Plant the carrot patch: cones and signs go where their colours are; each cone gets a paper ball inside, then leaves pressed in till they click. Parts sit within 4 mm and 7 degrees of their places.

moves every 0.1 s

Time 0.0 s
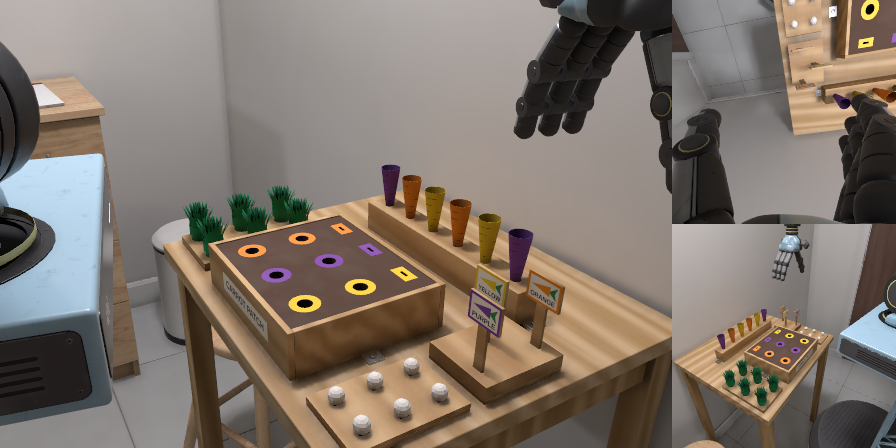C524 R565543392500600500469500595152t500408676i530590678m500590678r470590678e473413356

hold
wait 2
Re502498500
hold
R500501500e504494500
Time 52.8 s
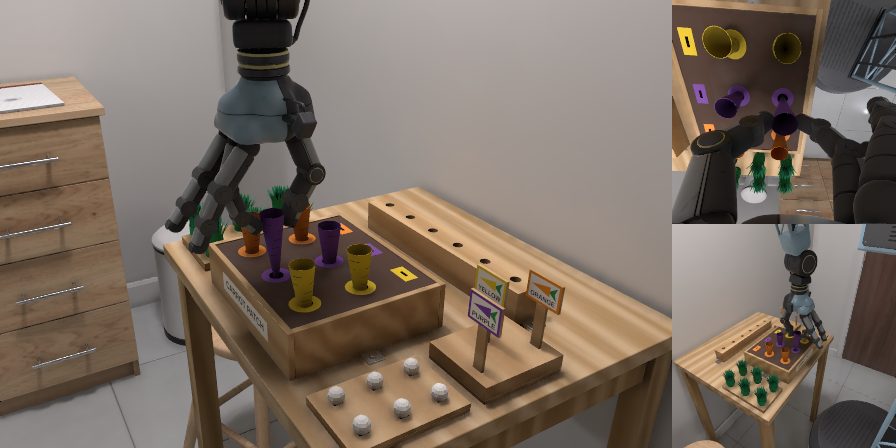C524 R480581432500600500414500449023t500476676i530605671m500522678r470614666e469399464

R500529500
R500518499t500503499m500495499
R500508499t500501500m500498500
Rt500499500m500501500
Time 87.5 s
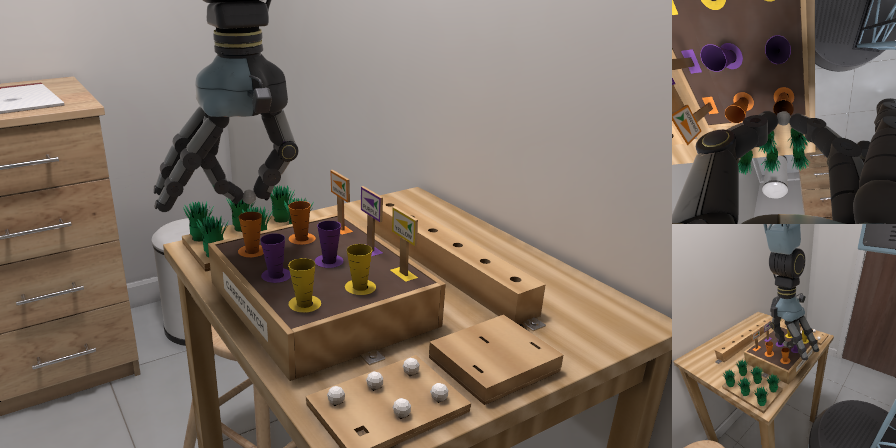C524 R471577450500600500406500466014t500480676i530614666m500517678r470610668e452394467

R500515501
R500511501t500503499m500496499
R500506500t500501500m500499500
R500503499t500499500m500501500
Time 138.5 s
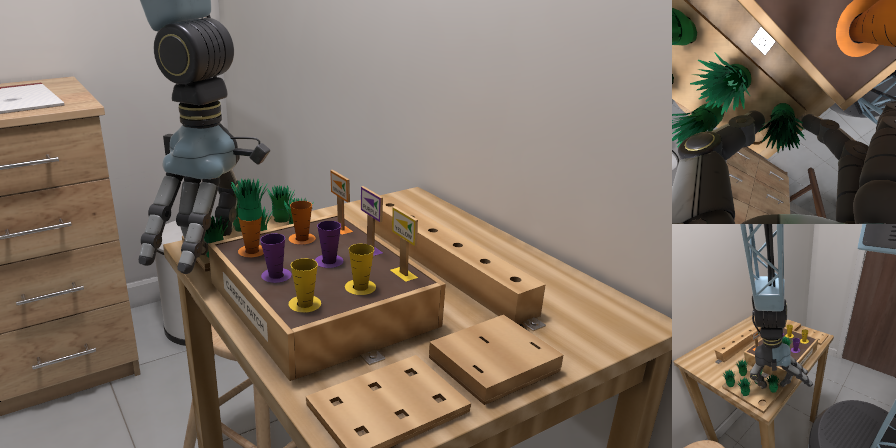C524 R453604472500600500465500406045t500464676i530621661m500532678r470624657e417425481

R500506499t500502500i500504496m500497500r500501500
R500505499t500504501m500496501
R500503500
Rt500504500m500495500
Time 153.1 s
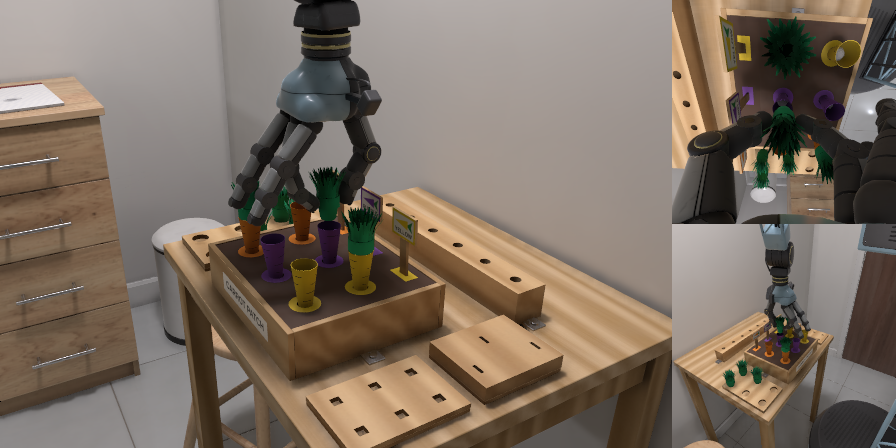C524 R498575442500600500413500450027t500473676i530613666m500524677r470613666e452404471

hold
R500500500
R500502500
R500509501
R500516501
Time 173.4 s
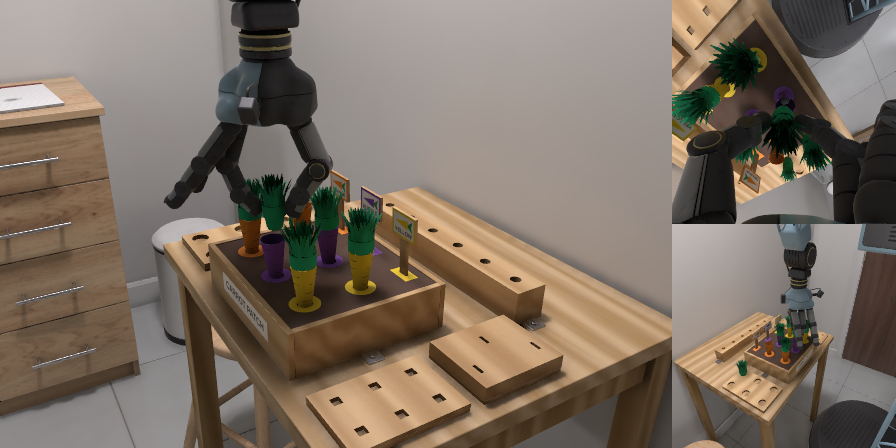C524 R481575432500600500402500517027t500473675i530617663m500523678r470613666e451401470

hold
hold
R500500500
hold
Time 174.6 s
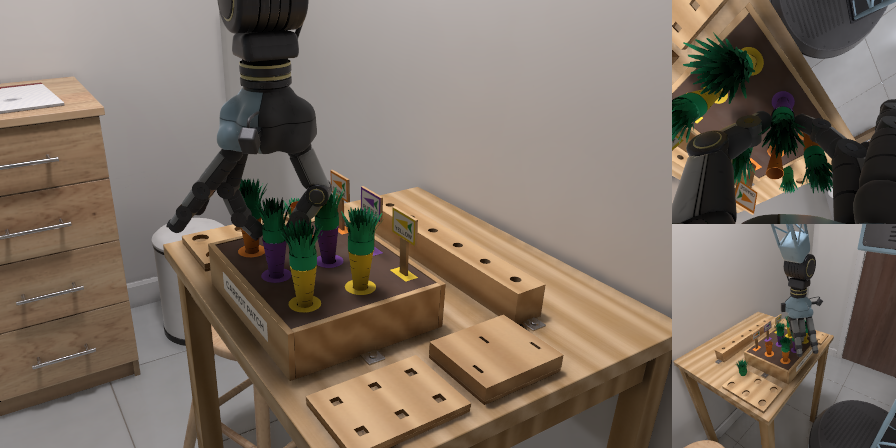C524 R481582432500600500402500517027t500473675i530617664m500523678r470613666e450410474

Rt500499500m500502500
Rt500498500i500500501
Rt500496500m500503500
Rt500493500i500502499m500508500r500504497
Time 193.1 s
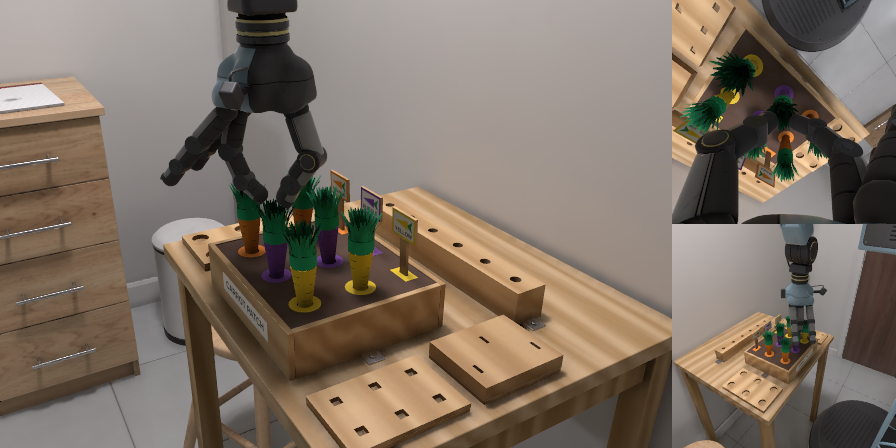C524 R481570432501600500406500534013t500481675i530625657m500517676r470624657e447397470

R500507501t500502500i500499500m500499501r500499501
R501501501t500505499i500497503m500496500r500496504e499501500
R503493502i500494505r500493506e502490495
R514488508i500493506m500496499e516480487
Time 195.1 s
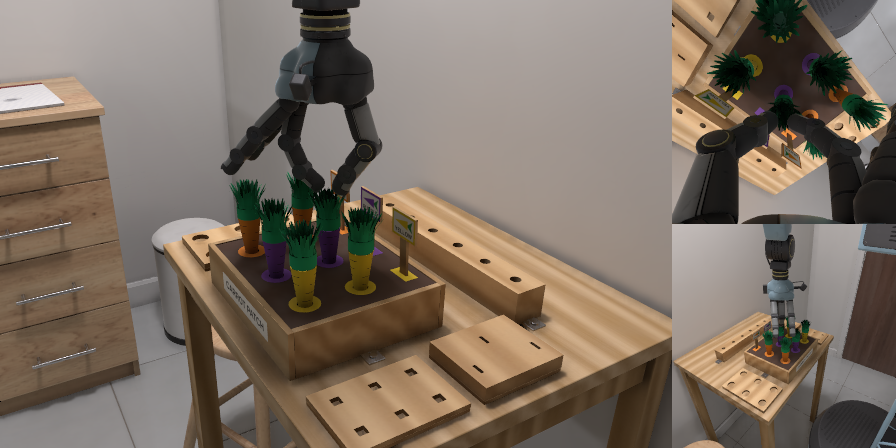C524 R498570442501600500406500534011t500480676i530624657m500514676r470625657e464393462

hold
R500506500m500505504
R500499499m500506504e500499499
R502491497m500507504e502491494
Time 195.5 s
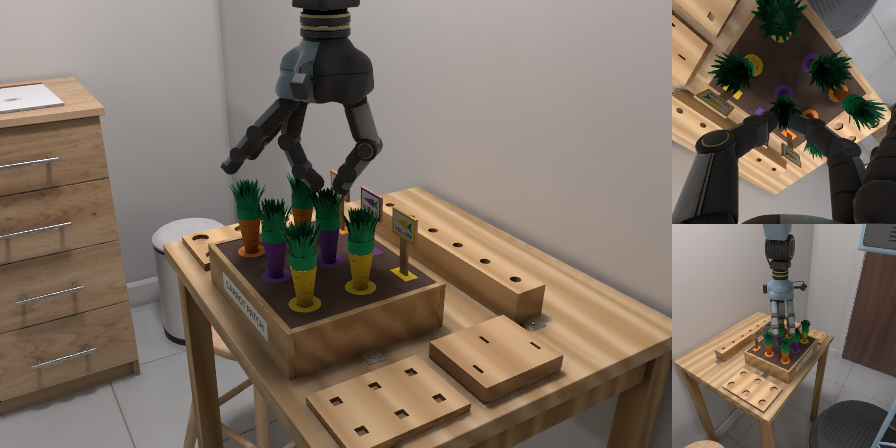C524 R498569442501600500406500534014t500480676i530624657m500517678r470625657e464392462

R509487485m500506503e507489491
R516486472m500501501e513491490
R520492463m500498499e518499492
R521498465e519506495
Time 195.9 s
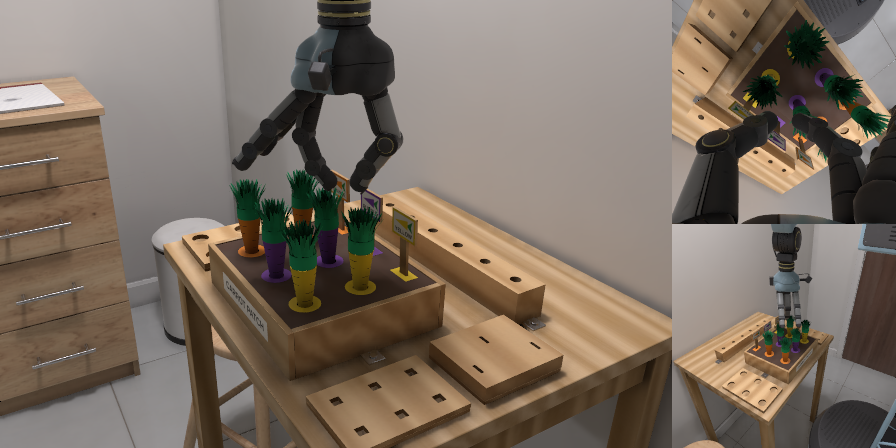C524 R505565431501600500406500534016t500480676i530624657m500520679r470625657e468389459

R516503472m500497499e516510498
R511504481m500498499e512509500
R505503490e506506501
Re502503501
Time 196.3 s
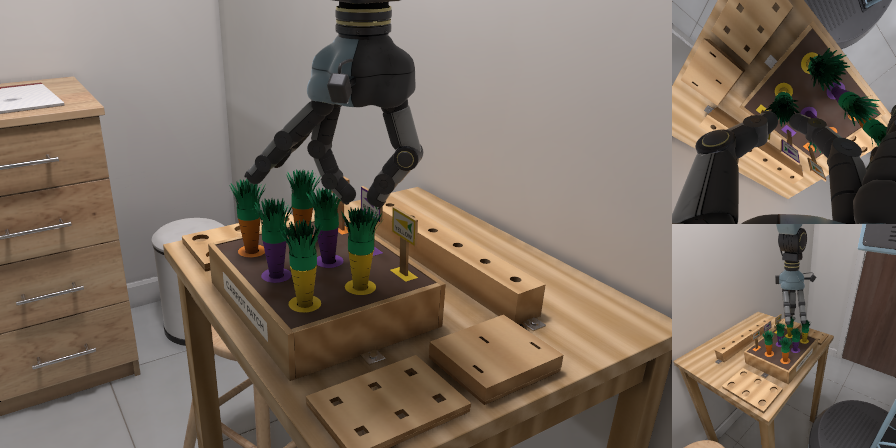C524 R509566424500600500406500534014t500480676i530624657m500517678r470625657e474393458

hold
hold
hold
R500506500
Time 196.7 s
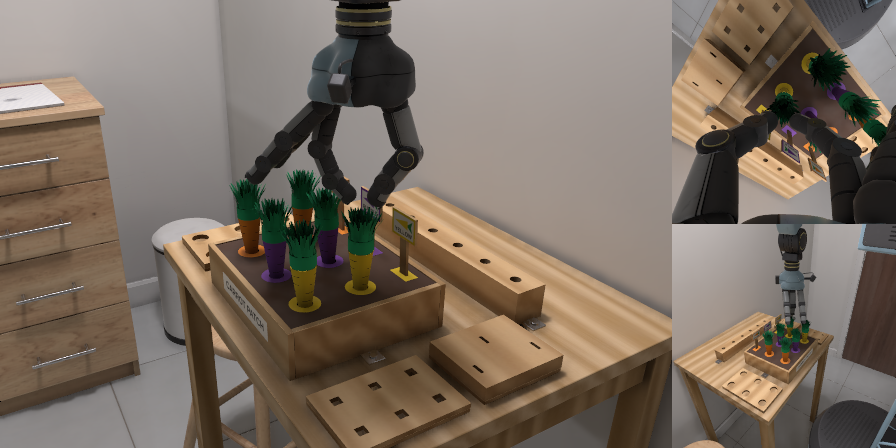C524 R509567424501600500406500534014t500480676i530624657m500517678r470625657e474393458

R500511500
R499512500
R500508500
R500508499
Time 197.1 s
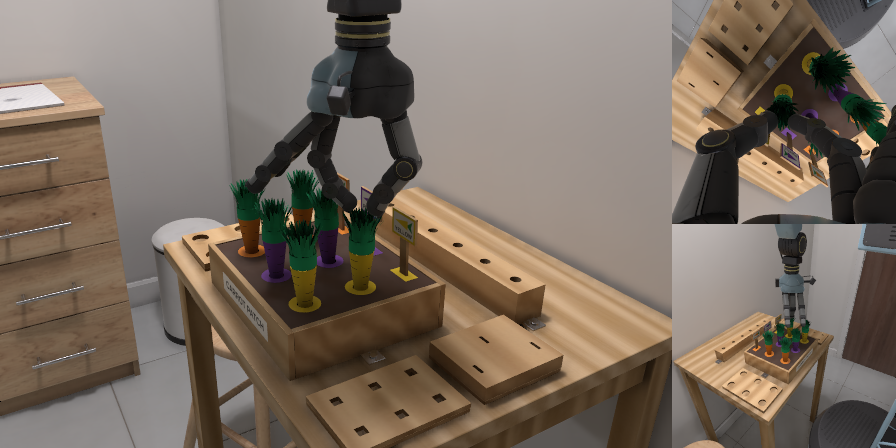C524 R508570424500600500406500534012t500480676i530624657m500515676r470625657e474396460

R500510499m500503502
hold
R500507500499500501500t500501499m500504502
R500499500t500505498i500498502m500498500r500498502e499499500
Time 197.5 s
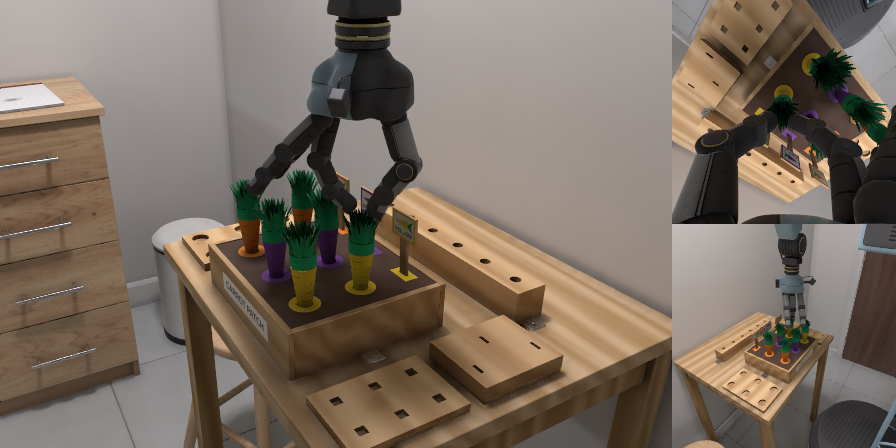C524 R508570424500600500406500534012t500480676i530624657m500515676r470625657e475397460

R498492499i500494505m500497500r500493506e496492498
R486487492i500493506m500496499
R473485484t500504499i500493505m500496499r500492506
R465491479t500497501i500505496m500504502r500505496
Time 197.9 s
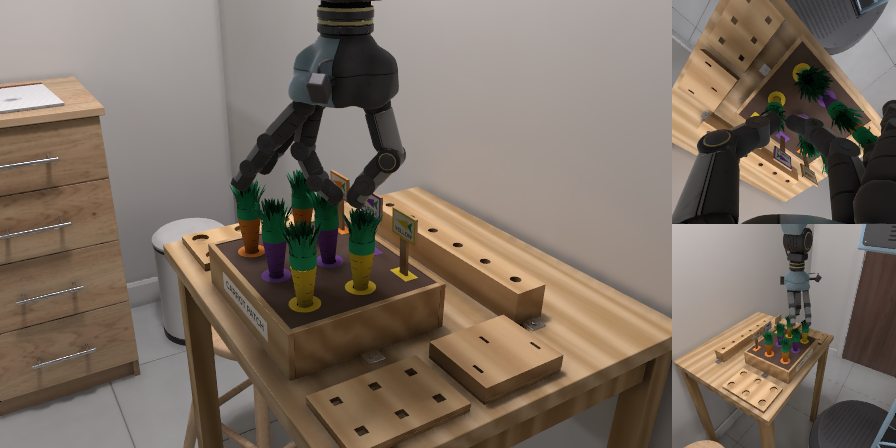C524 R501565420500600500406500534004t500485674i530617663m500512675r470617663e471393460

R465498481
R472503485500500500500
R482504489t500497501
R491503494
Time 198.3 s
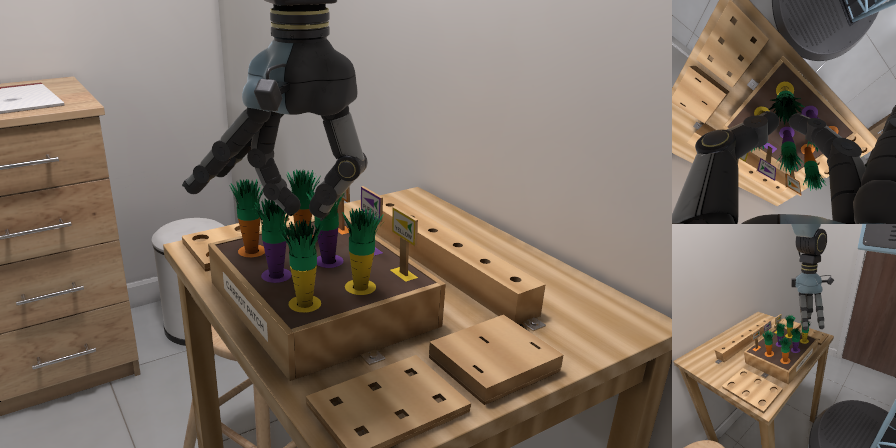C524 R491566414500600500406500534012t500481675i530625657m500517678r470625657e463397465

hold
hold
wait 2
R500506499
R500511499e497517508
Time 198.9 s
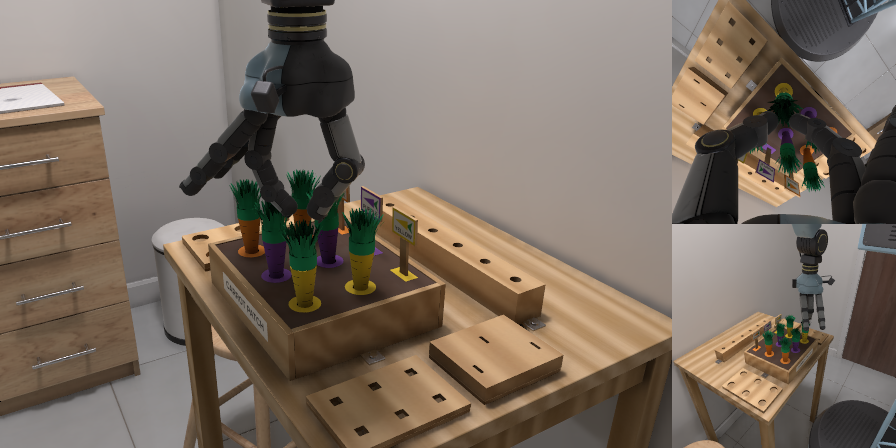C524 R491567414500600500406500534013t500481676i530625657m500517678r470625657e463398466

R500512499e496518509
R500509500e498513506
R500508500e500510504
R500509500m500503502e500511504
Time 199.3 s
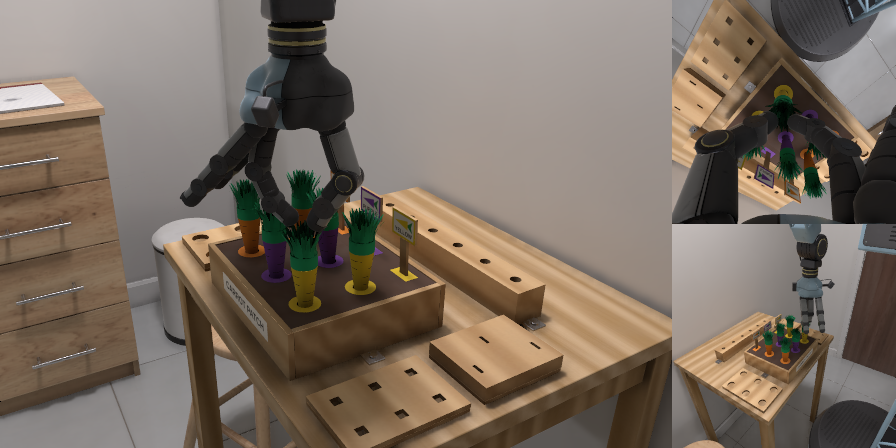C524 R491570414500600500406500534011t500480676i530625657m500515676r470625657e462403468

R500508500e500510504
R500506500t500504499i500498501m500497500r500498501e500507503
R500495500t500505499i500496503r500496503e500493497
R500484500i500496504r500496503e499479491
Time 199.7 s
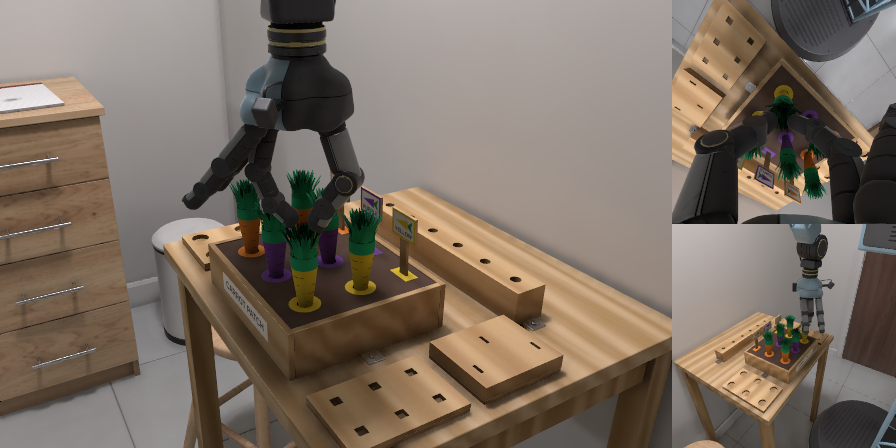C524 R491570414500600500406500534009t500481675i530621661m500514676r470622659e462402468

R500479500i500499501m500497500r500493505e499474488
R499482500t500497501i500507494m500505502r500503497e499477489
R500490500r500505496e500487494
Rr500506496e500495498
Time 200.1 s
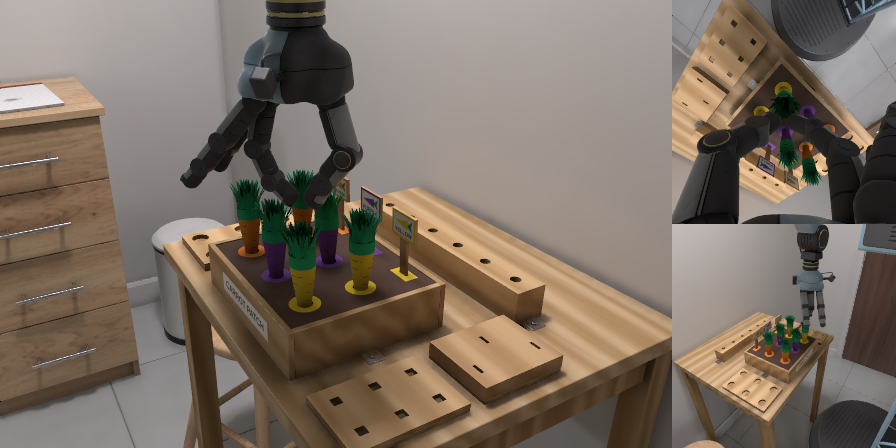C524 R491563414500600500406500534009t500482675i530623659m500515677r470622659e462394464

Rr500503498
hold
hold
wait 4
R500491500t500496500m500504500
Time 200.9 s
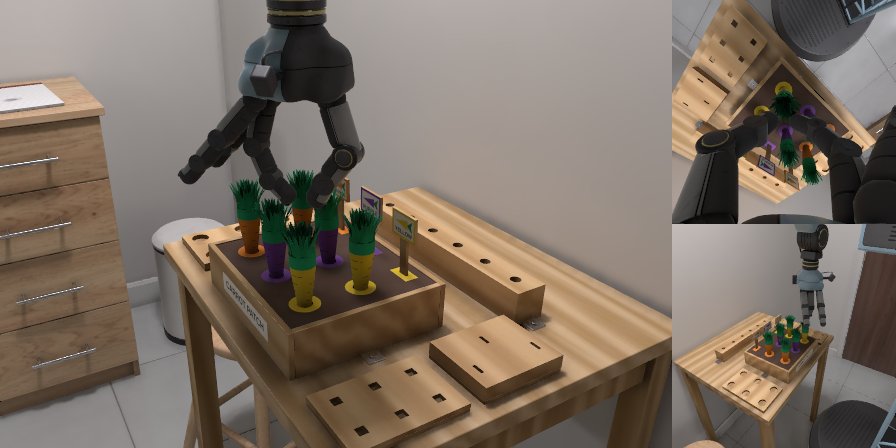C524 R491563414500600500406500534013t500481676i530625657m500517678r470625657e462394464

R502480498500499500500t500492500m500508500
R508468491500495500500t500489500m500511500
R515463483500491500500t500488500m500512500
R522466476500487500500t500488500m500512500
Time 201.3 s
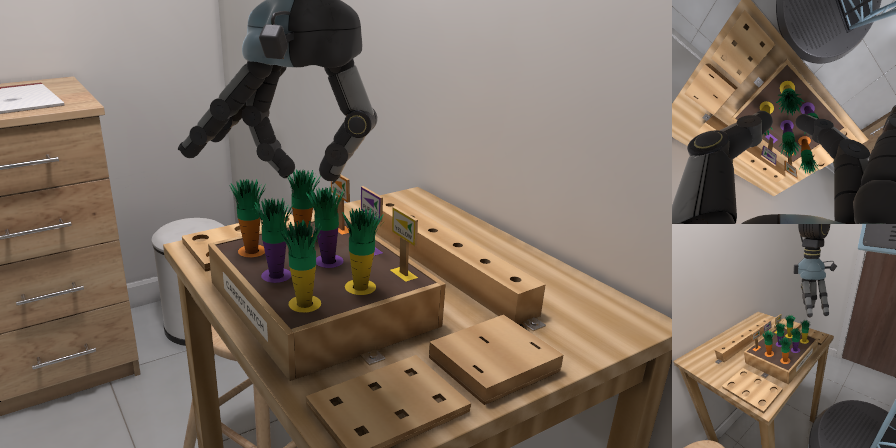C524 R494552411500600500404500528032t500471676i530625657m500527678r470625657e463381456

R527473470500485500500t500488500m500512500
R530482468500484500500t500487500m500512500
R529489470500485500500t500487500m500512500e522500489
R523495475499489500500
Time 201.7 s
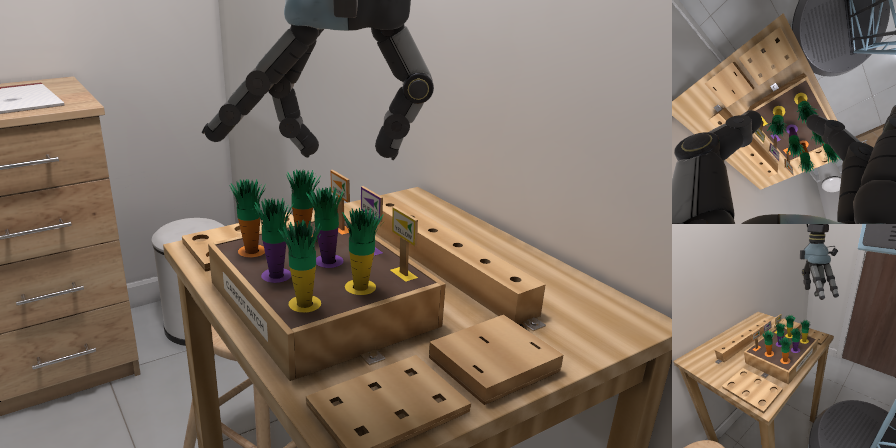C524 R505543399500600501400500507060t500458676i530625657m500541678r470625657e471375448

R516498482499493500500
R508499491
R503500496500499499500t500499500
hold
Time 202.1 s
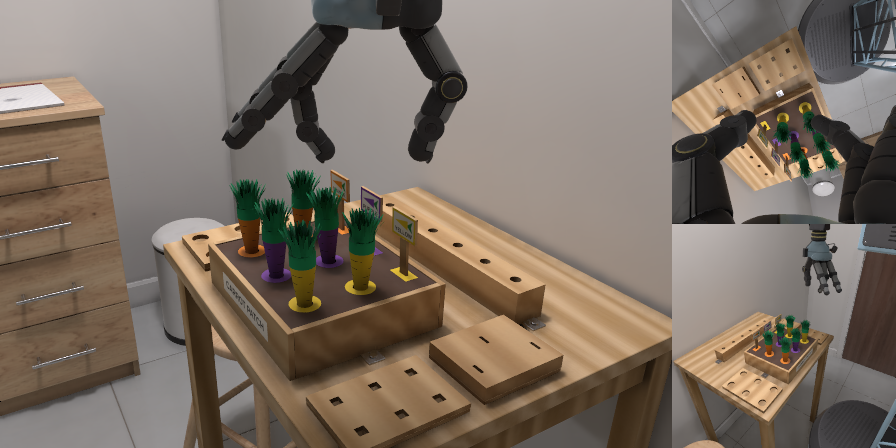C524 R509543394500600500400500500070t500453676i530625657m500545678r470625657e475376446

hold
hold
R500500500
hold
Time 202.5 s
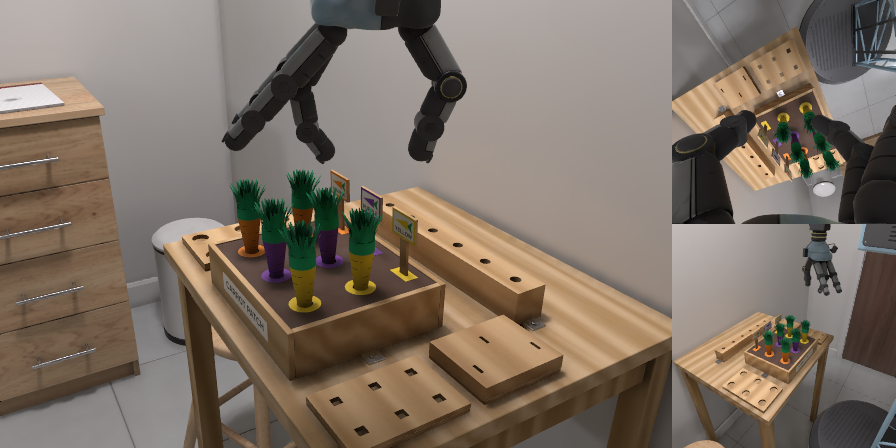C524 R509543395500600500400500500070t500453676i530625657m500545678r470625657e475376447

hold
hold
hold
hold
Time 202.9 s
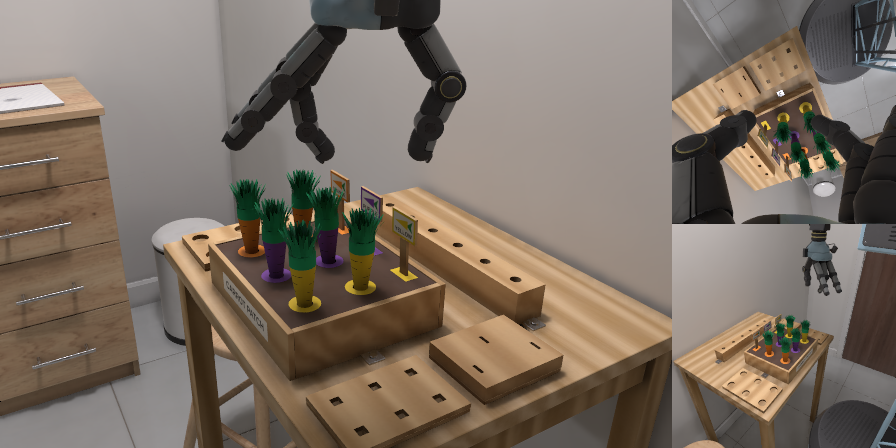C524 R509543395500600500400500500070t500453676i530625657m500545678r470625657e475376447

hold
hold
hold
hold
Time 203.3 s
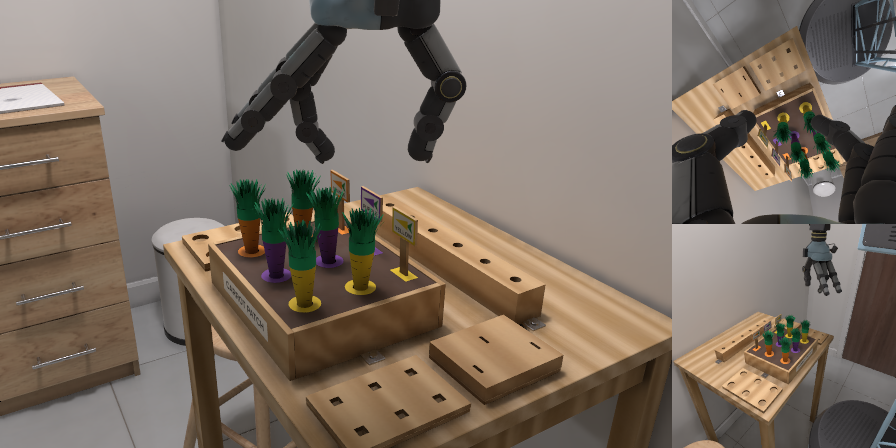C524 R509543395500600500400500500070t500453676i530625657m500545678r470625657e475376447

done
